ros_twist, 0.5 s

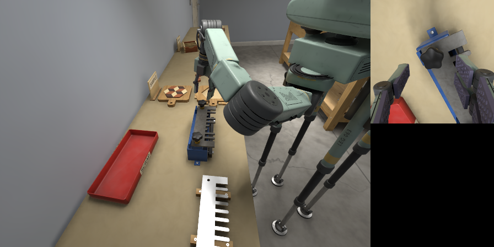R 494 -254 185, 8 -8 -99, -55 83 -11, 61. Base. Camera 776 344 565, -22 -73 -65, -93 36 -8

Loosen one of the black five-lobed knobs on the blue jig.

twist: {linear: {x: 0.007, y: -0.007, z: -0.038}, angular: {x: 0.14, y: 0.13, z: -0.30}}
gripper: {position: 0.054}
cmd_vel: {linear: {x: 0.000, y: 0.000}, angular: {z: 0.000}}
